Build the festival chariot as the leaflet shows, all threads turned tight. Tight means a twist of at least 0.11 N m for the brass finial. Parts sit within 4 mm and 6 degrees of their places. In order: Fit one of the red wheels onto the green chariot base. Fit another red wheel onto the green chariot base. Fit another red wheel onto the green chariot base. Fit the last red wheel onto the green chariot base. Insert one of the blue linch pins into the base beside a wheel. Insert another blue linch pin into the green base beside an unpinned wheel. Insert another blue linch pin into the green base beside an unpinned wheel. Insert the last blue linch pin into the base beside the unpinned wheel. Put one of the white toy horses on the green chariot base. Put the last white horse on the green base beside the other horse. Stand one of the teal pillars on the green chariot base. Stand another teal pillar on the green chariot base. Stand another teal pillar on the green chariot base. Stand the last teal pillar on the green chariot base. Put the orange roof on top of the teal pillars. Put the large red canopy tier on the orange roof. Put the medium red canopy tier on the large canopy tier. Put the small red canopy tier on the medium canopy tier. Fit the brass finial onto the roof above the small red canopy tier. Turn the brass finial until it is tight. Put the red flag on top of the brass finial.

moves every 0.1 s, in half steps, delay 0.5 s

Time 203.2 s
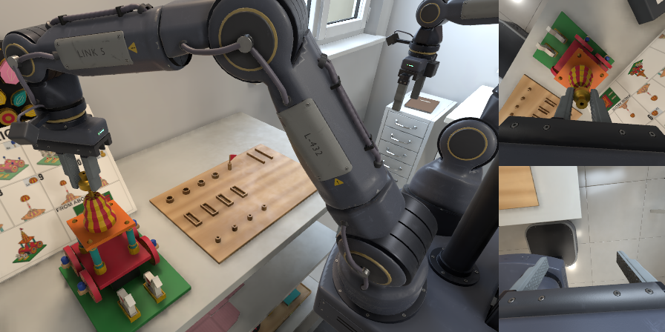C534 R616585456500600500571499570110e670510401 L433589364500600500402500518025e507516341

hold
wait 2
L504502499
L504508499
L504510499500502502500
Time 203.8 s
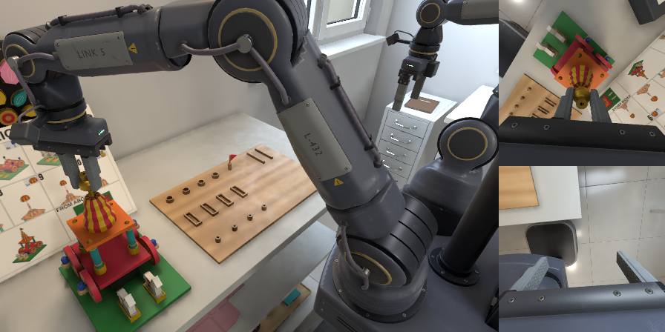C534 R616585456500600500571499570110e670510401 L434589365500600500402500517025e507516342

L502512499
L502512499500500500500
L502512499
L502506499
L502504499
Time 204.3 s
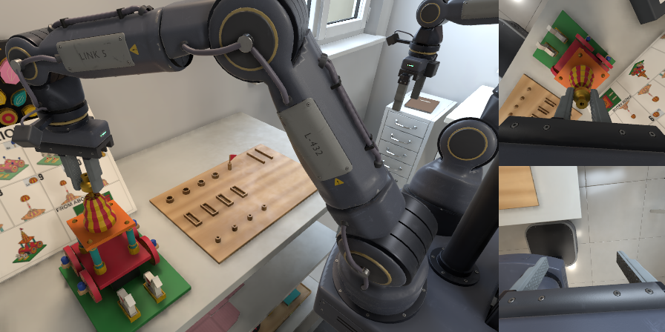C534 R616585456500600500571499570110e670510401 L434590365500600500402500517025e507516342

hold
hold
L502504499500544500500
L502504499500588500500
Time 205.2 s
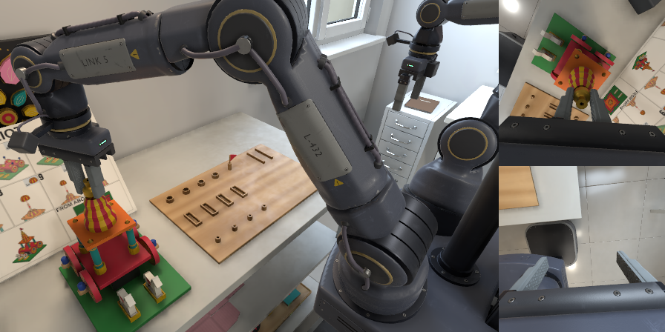C534 R616585456500600500571499570110e670510401 L434593365500600500408500539025e507516341

L502504499498608500500
L502504499498604500500
L503504497498604500500
L503504497498604500500
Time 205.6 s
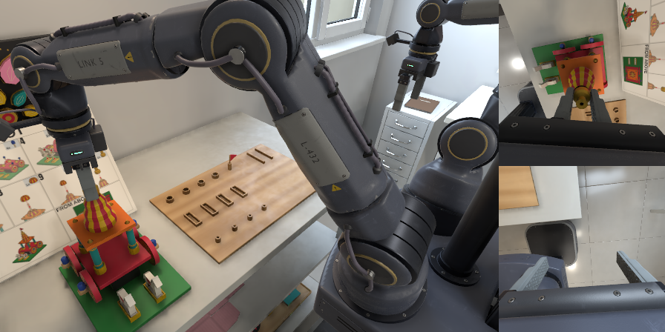C534 R616585456500600500571499570110e670510401 L434593365500600500461500592025e506516338

L503504497498606500500
L500504498498606500500
L501504496498606500500
L501502496498606500500
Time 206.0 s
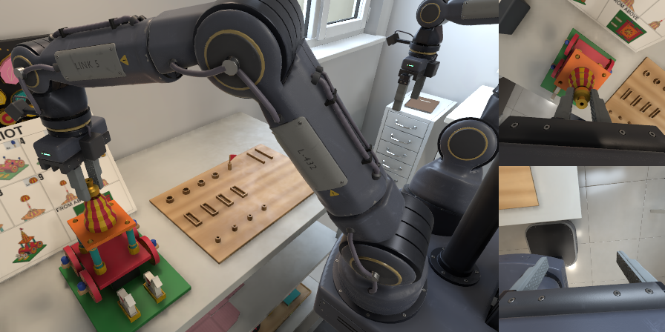C534 R616585456500600500571499570110e670510401 L434593365499600500538500592025e504517334

L503502497498606500500
L502502499498604500500
L502502499500608500500
L501502496500606500500
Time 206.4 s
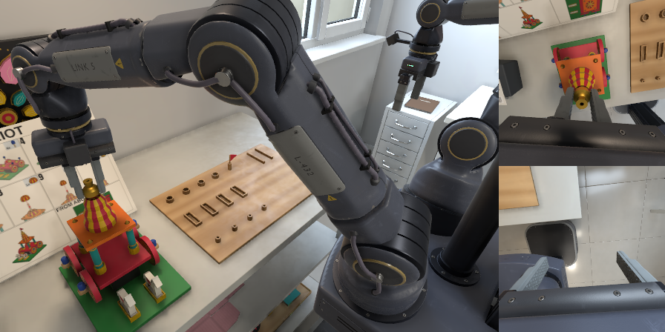C534 R616585456500600500571499570110e670510401 L434593365500600500592500539025e503518331

L501502496498604500500
L500502498498606500500
L502502499500604500500
L503502497500606500500
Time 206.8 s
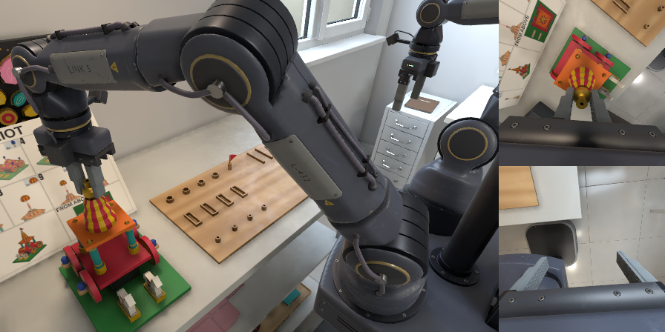C534 R616585456500600500571499570110e670510401 L434593365500600500592500461025e502519329

L501502496500600500500
L500500498500562500500
L500498498500524500511
L502498499
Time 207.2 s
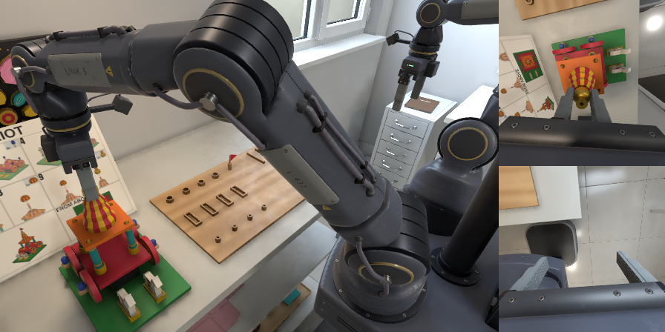C534 R616585456500600500571499570110e670510401 L434593365500600500539500408025e501520326

hold
hold
L502498499500492502500
L502498499500454502500
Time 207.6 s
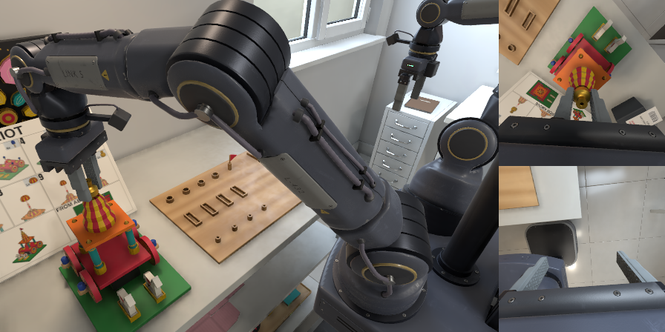C534 R616585456500600500571499570110e670510401 L434593365500600500483500402025e500521324

L502498500500412500500
L500498500500392500500
L502498500500390500500
L502498499500390502500
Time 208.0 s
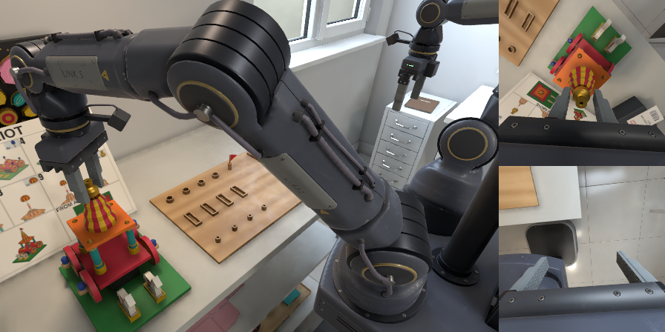C534 R616585456500600500571499570110e670510401 L434593365500600500483500401036e500521324

L502498499500392502500
L502498499502392500500
L502498499502388500500
L502498499500386500500
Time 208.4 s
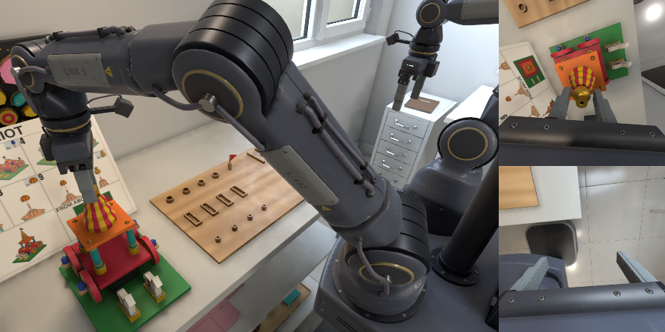C534 R616585456500600500571499570110e670510401 L434593365500600499546499411036e501520326

L502498499500388500500
L502498499500388500500
L502498499500392500500
L500498500500390502500
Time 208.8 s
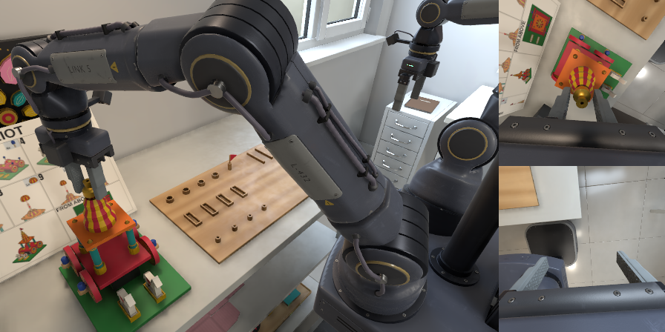C534 R616585456500600500571499570110e670510401 L434593365500600500596500472036e502519329

L500498500500390502500e502498507
L502498499500392500500
L503498497500388500500
L502498499502388500500
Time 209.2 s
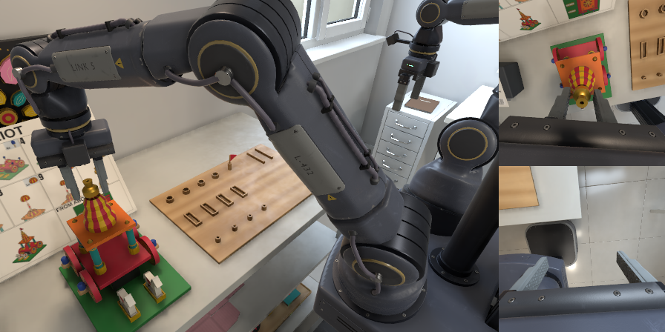C534 R616585456500600500571499570110e670510401 L434593365500600500585500553036e503518332

L502498500501388502500
L502500499500392500500
L502500499500390500500
L502498499500390500500
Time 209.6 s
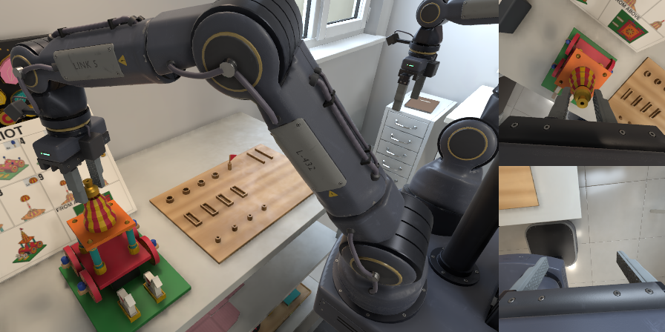C534 R616585456500600500571499570110e670510401 L434593365500600499519501598036e504517334

L502498499500390502500
L502498499500388502500
L502498499502388500500
L502498499502390500500
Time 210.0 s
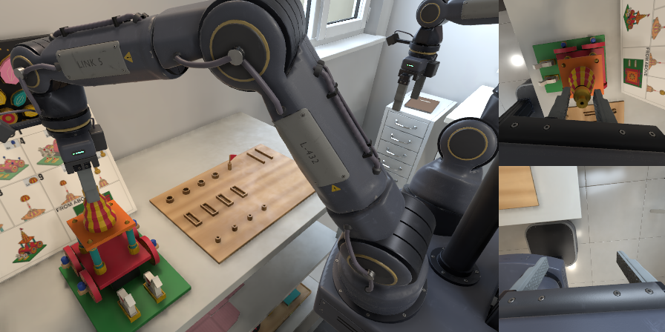C534 R616585456500600500571499570110e670510401 L434593365500600499439501580036e505516337

L500498500500396502500
L500498500500434502500
hold
L503498497
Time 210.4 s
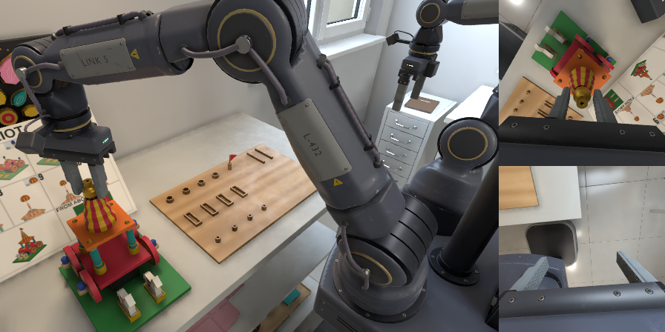C534 R616585456500600500571499570110e670510401 L434593365500600499400500509036e507516341

L502498499500500500500
hold
hold
L502498499500500500464
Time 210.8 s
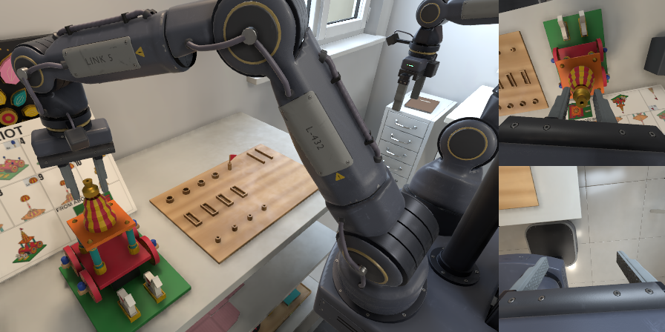C534 R616585457500600500571499570110e670510401 L434593365500600499413499452036e508516345

hold
hold
hold
hold
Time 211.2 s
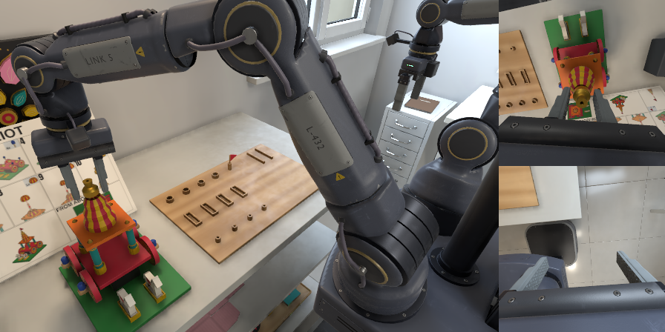C534 R616585456500600500571499570110e670510401 L434593365500600499413499451036e508516345

hold
L502500499
L502502499
L500506498500508500500
L500506498500546500500
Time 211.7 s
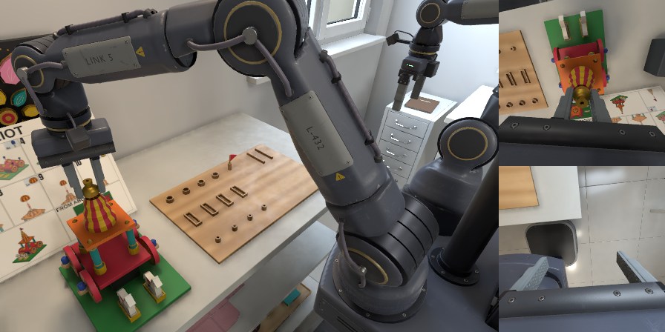C534 R616585456500600500571499570110e670510401 L434593365500600499413499451026e508516345

L502506499500588500500
L502506499500606498500
L500506498500614498500
L500506498500612500500
L502506499498612500500
L502506499499612498500
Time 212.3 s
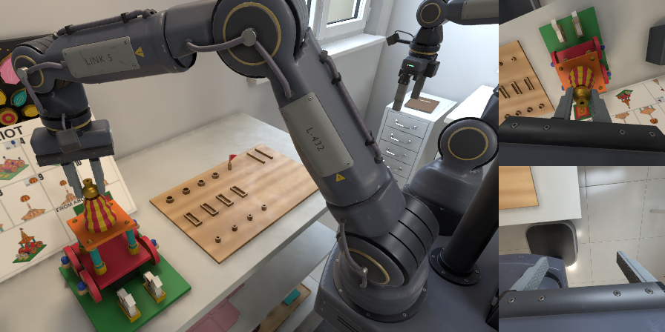C534 R616585456500600500571499570110e670510401 L434593365499600499404499472026e507516344

L502506499499612498500
L503506497499612498500
L503506497499612498500
L502506499499614498500
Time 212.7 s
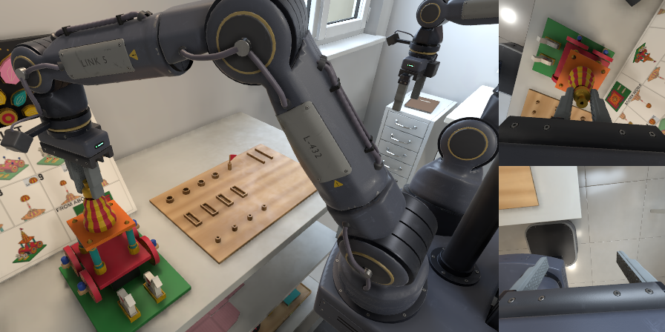C534 R616585456500600500571500570110e670510401 L434593365499600500415499552026e506516340

L502506499498612500500
L503506497498612500500
L501506496498614500500
L501506496498612500500
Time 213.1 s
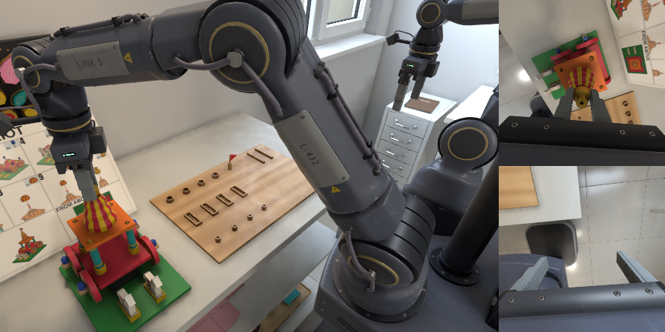C534 R616585456500600500571499570110e670510401 L434593365500600500481500598026e505516337

L502504499498610500500
L502504499498614500500
L500504498498614500500
L501504496498612500500
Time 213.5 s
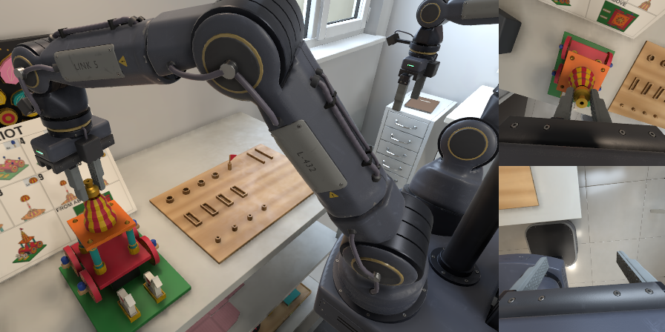C534 R616585456500600500571499570110e670510401 L434593365499600500560500580026e504517333

L503504497498612500500
L502504499498614500500
L500504498500610500500
L500504498500610500500
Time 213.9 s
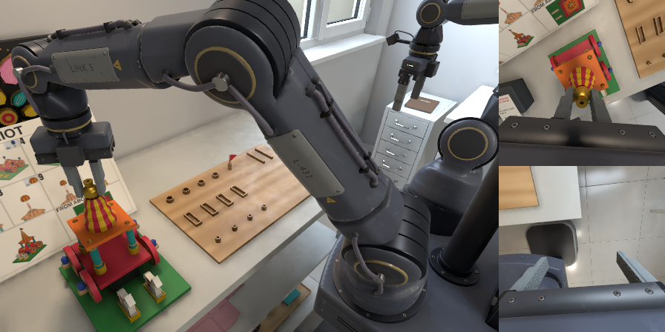C534 R616585456500600500571499570110e670510401 L434593365500600500599500510026e503518330

L503504497498612500500
L503504497498612500500
L500504498498606500500
L500502498500566500500
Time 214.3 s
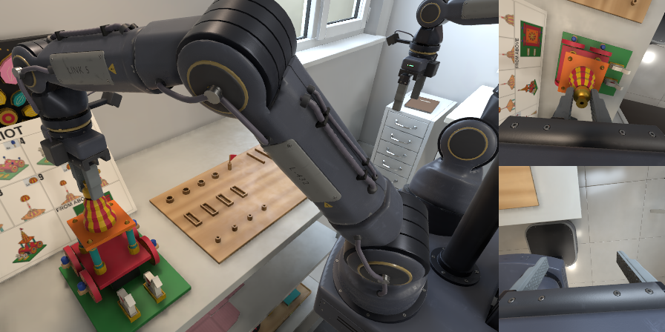C534 R616585456500600500571499570110e670510401 L434593365500600500574500433026e501519327

L502500499500524500510
L502500499
hold
hold
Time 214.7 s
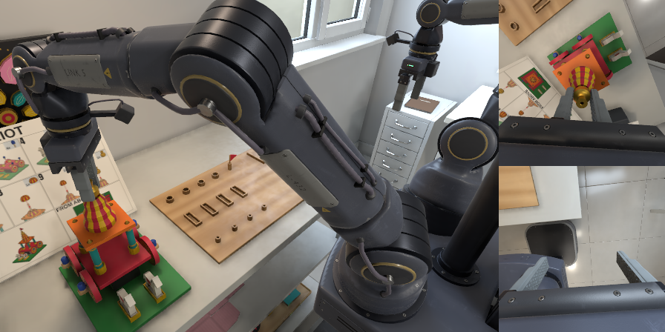C534 R616585456500600500571499570110e670510401 L434593365499600500502500400026e500521325

hold
hold
L502498499500492500500
L502498499500454500500
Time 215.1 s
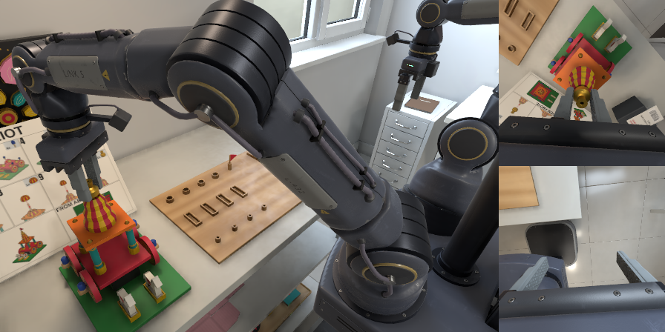C534 R616585456500600500571499570110e670510401 L434593365500600500483500402026e500521324

L502498499500414500500
L502496499500396500500
L502496500500390500500
L500498500500388502500
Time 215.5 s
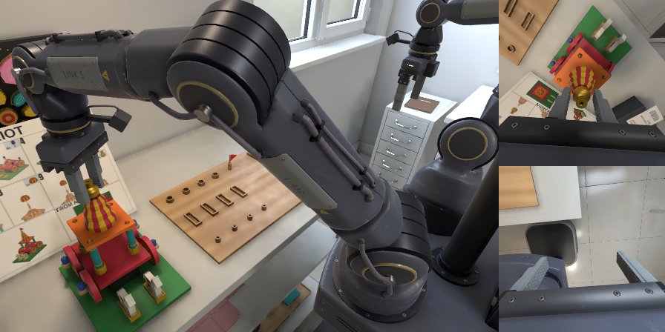C534 R616585456500600500571499570110e670510401 L434593365500600500483500401036e500521324

L502500499500388502500
L502498499500388500500
L502498499502388500500
L502498499500390500500
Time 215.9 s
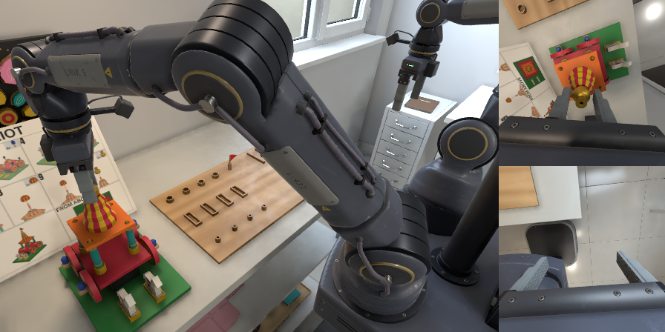C534 R616585456500600500571499570110e670510401 L434593365500600499544499410036e501520326

L502498499500390500500
L502498500500390502500
L502498499500390502500
L502498499502388500500e502498507
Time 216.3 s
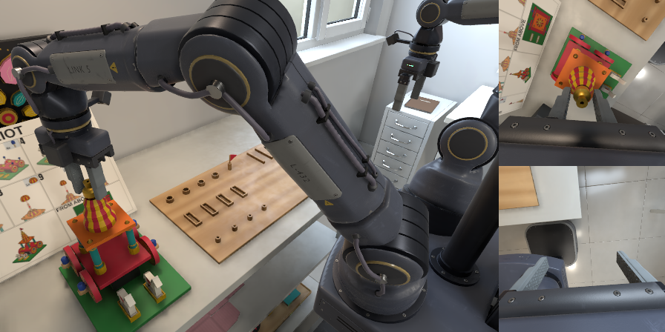C534 R616585456500600500571499570110e670510401 L434593365500600499596500474036e502519329

L502498499502390500500
L500498498500388500500
L502498499500390500500
L502500499500390500500
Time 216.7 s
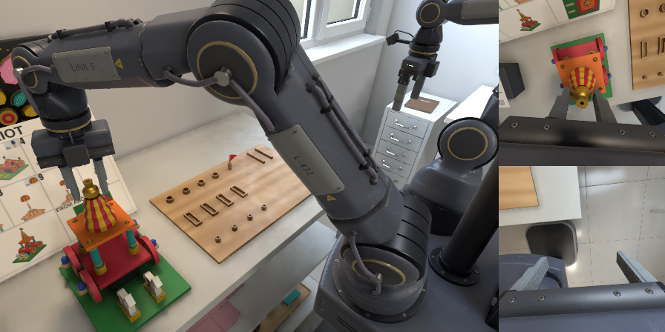C534 R616585456500600500571499570110e670510401 L434593365500600499585501553036e503518332

L502498499500392500500
L502498499500392502500
L502498499500388502500
L502500499500390500500
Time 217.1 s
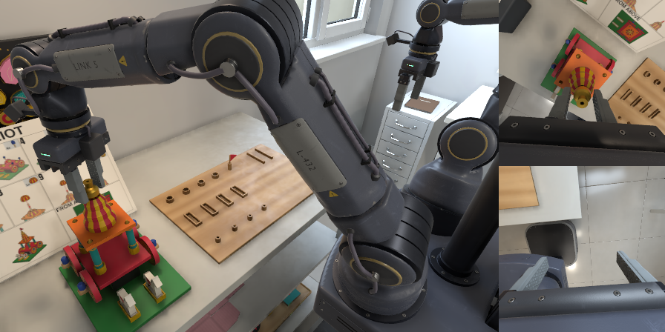C534 R616585456500600500571499570110e670510401 L434593365500600499518501598036e504517334

L502498500502388500500
L502498500501392502500
L500498498500392502500
L500498498500392500500
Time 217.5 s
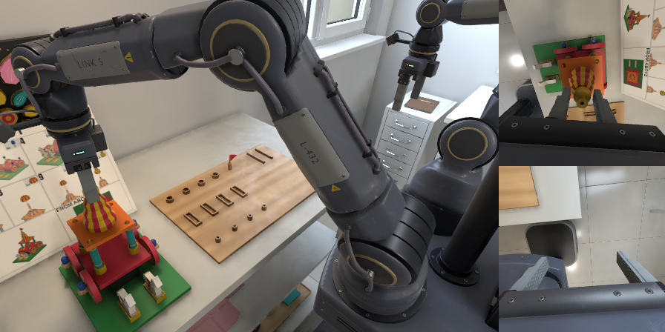C534 R616585456500600500571499570110e670510401 L434593365500600499440501580036e505516338

L502498499502398500500
L502498499500434500500
hold
hold
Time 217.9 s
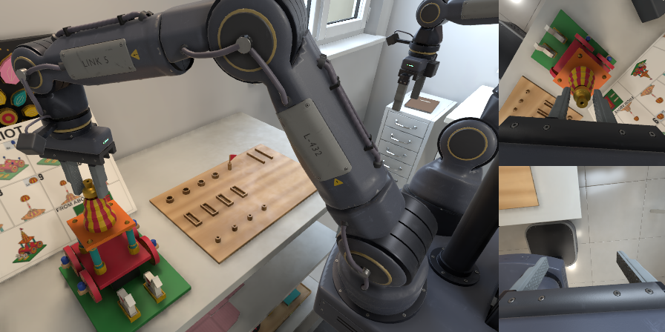C534 R616585456500600500571499570110e670510401 L434593365500600499400500509036e507516341

hold
hold
hold
L502500499500500502464
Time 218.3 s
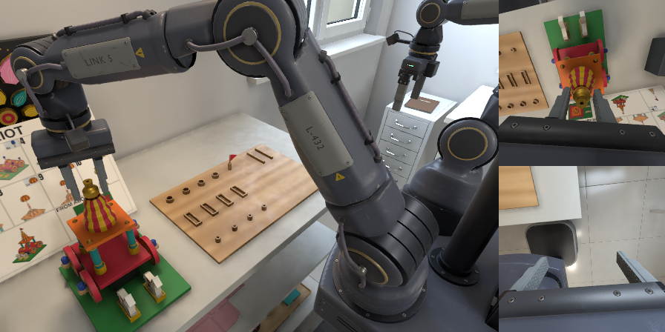C534 R616585456500600500571499570110e670510401 L434593365500600499413500451036e508516345

hold
hold
hold
hold
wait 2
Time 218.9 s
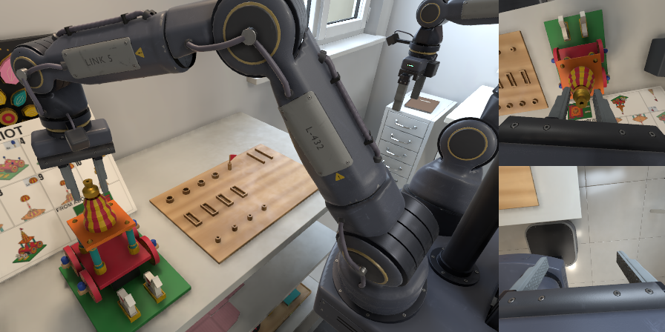C534 R616585456500600500571499570110e670510401 L434593365500600499412499452036e508516345

L500502498
L500504498500524500500
L502504499500568498500
L502504499500600498500
L502504499500612498500
L502504499500612498500
